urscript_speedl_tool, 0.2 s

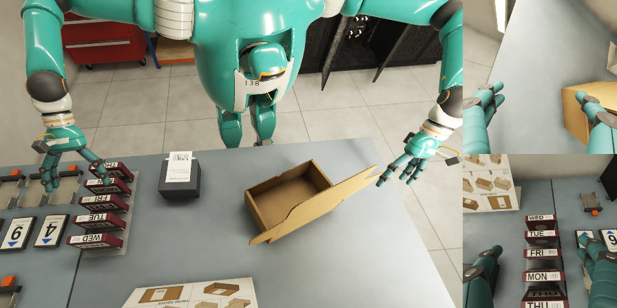R -407 515 243, 6 77 -64, -100 0 -8, 120, tips 0 -69 145, 12 68 147, -12 68 147. L 445 592 274, -27 86 -43, -87 -41 -27, 114, tips 0 66 145, 12 -65 147, -12 -65 146. Base. Camera 717, -3 85 53, 100 3 0

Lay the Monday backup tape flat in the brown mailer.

speedl(in_tool([-0.149, 0.002, 0.036, 0.01, -0.12, 0.01]), a=5) # right
rq_move(13) # right
set_thumb([0.000, 0.000, 0.000]) # right
set_index([0.000, 0.000, 0.000]) # right
set_middle([0.000, 0.000, 0.000]) # right
speedl(in_tool([0.000, 0.000, 0.000, 0.00, 0.00, 0.00]), a=5) # left
rq_move(24) # left
set_thumb([0.000, 0.000, 0.000]) # left
set_index([0.000, 0.000, 0.000]) # left
set_middle([0.000, 0.000, 0.000]) # left
set_base([0.000, 0.000, 0.00])
